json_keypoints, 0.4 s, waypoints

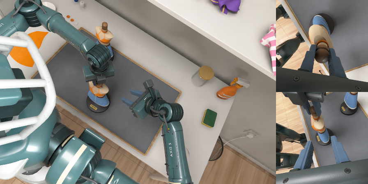R 334 -222 350, 12 70 -70, 98 -18 -1, 38. L 343 -76 281, 0 0 -100, 77 -64 0, 26. Base. Camera 56 -276 1074, 40 4 -92, 52 -84 18
{"right": {"points": [319.6, -305.9, 434.9, 305.3, -216.7, 350.7, 362.5, -227.0, 350.2]}, "left": {"points": [342.5, -75.7, 400.6, 360.4, -90.4, 280.6, 324.8, -61.1, 280.6]}, "base": [0.0, 0.0, 0.000]}

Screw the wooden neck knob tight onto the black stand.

{"right": {"points": [319.5, -305.9, 434.8, 305.2, -216.8, 350.6, 362.4, -227.1, 350.0]}, "left": {"points": [342.5, -75.8, 400.5, 342.3, -96.7, 280.6, 342.8, -55.1, 280.5]}}
